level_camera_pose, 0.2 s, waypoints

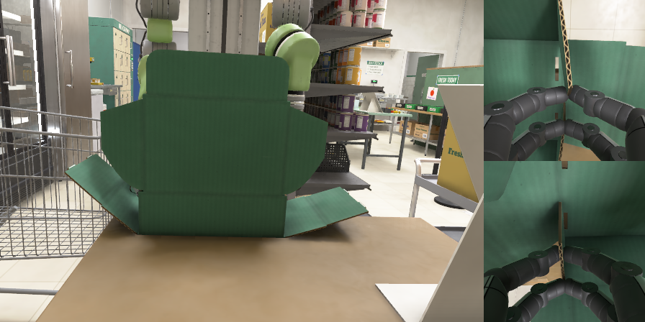R -158 183 585, 4 76 -65, 100 0 7, 0, tips 19 -8 144, 18 4 143, -18 5 143, -18 -5 143. L 85 191 653, 0 100 0, 100 0 7, 0, tips 19 10 142, 18 -4 139, -18 -5 140, -18 5 140. Base. Camera 253, 1 21 98, 100 -5 0
R461546396504576435600500507000t500500500i500500500m500500500r500500500 L521548413500600500600500507000t500500500i500500500m500500500r500500500 B500500500

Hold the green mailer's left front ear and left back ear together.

R460547396504576436600500507000t500517490i498476486m500476486r500523486 L521548413500600500600500507025t499514506i500479508m500479508r500520508
